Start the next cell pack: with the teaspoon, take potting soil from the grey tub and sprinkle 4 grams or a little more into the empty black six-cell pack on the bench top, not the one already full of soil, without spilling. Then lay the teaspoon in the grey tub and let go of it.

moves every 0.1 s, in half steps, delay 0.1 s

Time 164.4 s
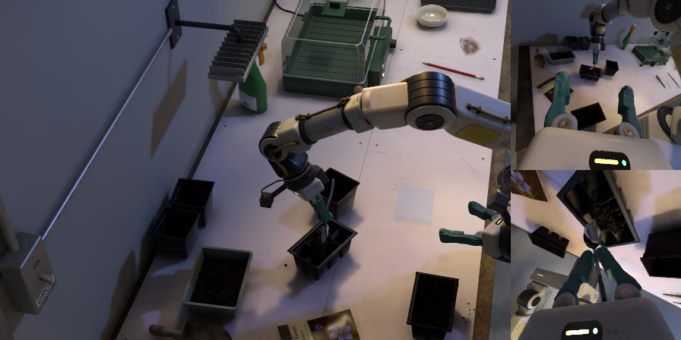C543 R519818554545587478461541583004e565739547 L570764497430529566569503572072e671708481

hold
hold
hold
hold
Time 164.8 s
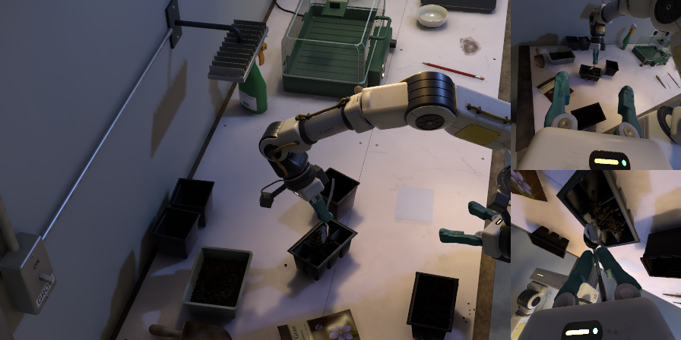C543 R519818554545587478461541583004e565739547 L570764497430529566569503572072e671708481

hold
hold
hold
hold
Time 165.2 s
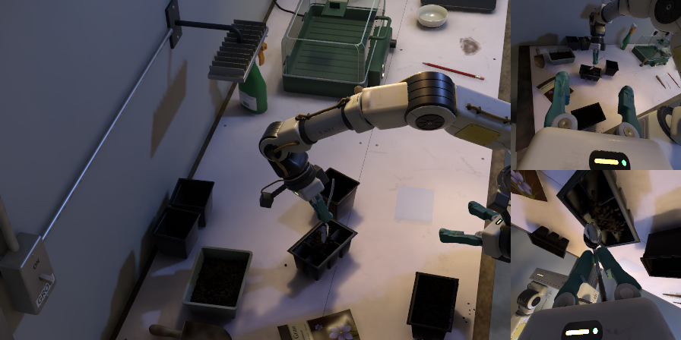C543 R519818554545587478461541583004e565739547 L570764497430529566569503572072e671708481

hold
hold
hold
hold
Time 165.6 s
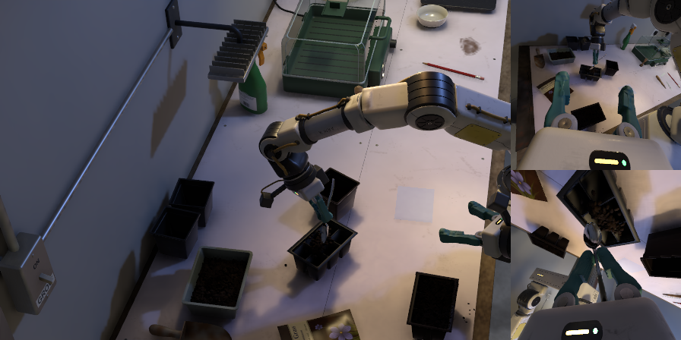C543 R519818554545587478461541583004e565739547 L570764497430529566569503572072e671708481

hold
hold
hold
hold
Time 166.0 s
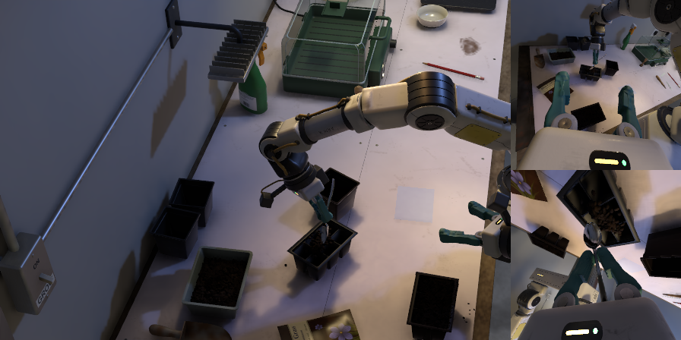C543 R519818554545587478461541583004e565739547 L570764497430529566569503572072e671708481

hold
hold
hold
hold
